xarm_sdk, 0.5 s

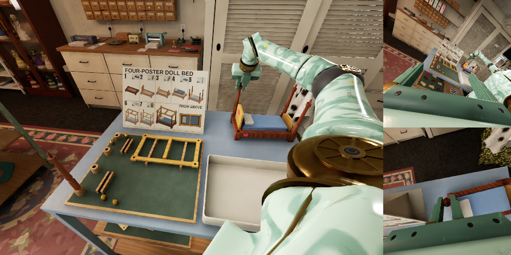R 427 -731 206, 23 -31 -92, -81 -59 -1, 17. L 353 405 369, 49 -86 -14, -78 -51 36, 110. Base. Head -48 40. Camera 130 -63 545, 51 -57 -64, -74 -67 0
right.set_servo_cartesian([427.3, -730.7, 206.0, -179.5, -22.7, -53.9])
right.set_gripper_position(134)
left.set_servo_cartesian([352.9, 404.6, 368.5, 111.1, -67.6, 10.2])
left.set_gripper_position(850)
base.move(0.0, 0.0, 0.0)
head.move(-48.0, 39.9)

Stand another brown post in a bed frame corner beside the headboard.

right.set_servo_cartesian([427.8, -730.7, 199.5, -179.5, -22.7, -53.9])
right.set_gripper_position(0)
base.move(-0.1, -0.2, 0.0)
